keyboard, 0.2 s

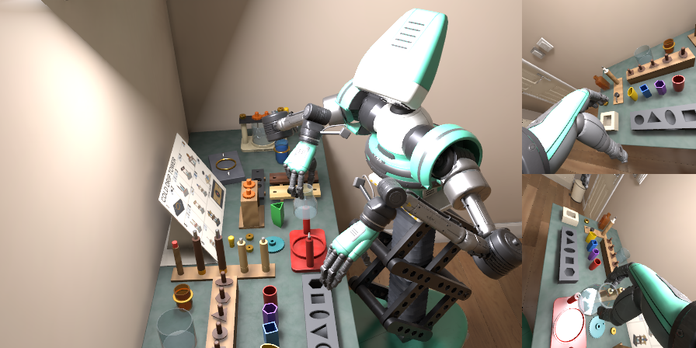R 57 940 1351, -1 100 0, -58 0 -82, 43, tips 15 18 124, 24 76 125, 6 77 125, -10 43 56, -22 42 51. L 131 917 977, 0 100 0, 91 0 41, 96, tips 15 12 123, 21 -106 124, 4 -106 125, -12 -107 122, -28 -104 102. Base. Camera 1226, -4 54 84, 100 8 0

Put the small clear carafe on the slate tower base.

R> r10 w4 x15
